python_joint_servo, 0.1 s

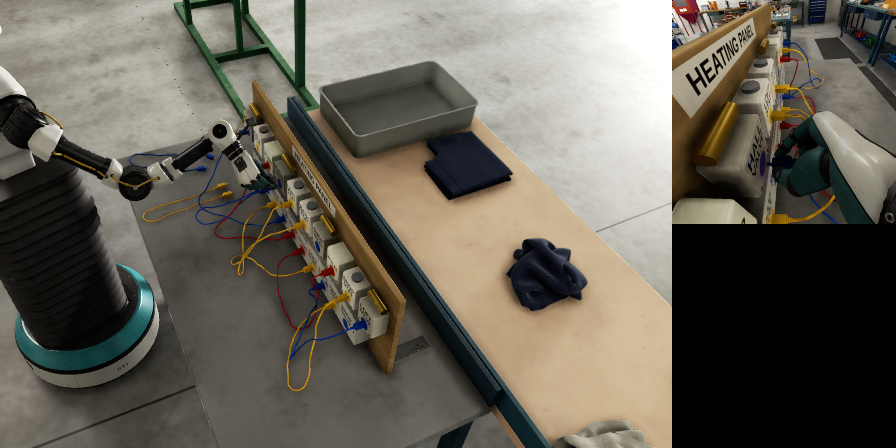R joints 40 34 71 -21 -88 115, 534 -638 195, 55 -34 -76, -52 -85 0, 2, tips 14 35 124, 20 58 126, 6 45 62, -10 43 56, -22 42 51. Torso joints 369. Base. Camera -304 -1784 1506, 49 49 -72, 74 -67 4
arm.servo_j([0.701, 0.586, 1.235, -0.358, -1.539, 2.001])
arm.gripper.move(0.002)
arm.move_thumb(0.014, 0.035, 0.124)
arm.move_index(0.020, 0.058, 0.126)
arm.move_middle(0.006, 0.045, 0.062)
arm.move_ring(-0.010, 0.043, 0.056)
arm.move_little(-0.022, 0.042, 0.051)
torso.move(0.369)
base.move(0.000, 0.000, 0.000)

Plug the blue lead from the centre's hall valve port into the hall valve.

arm.servo_j([0.635, 0.627, 1.330, -0.288, -1.551, 1.982])
arm.gripper.move(0.000)
arm.move_thumb(0.019, 0.056, 0.116)
arm.move_index(0.020, 0.035, 0.115)
arm.move_ring(-0.010, 0.043, 0.055)
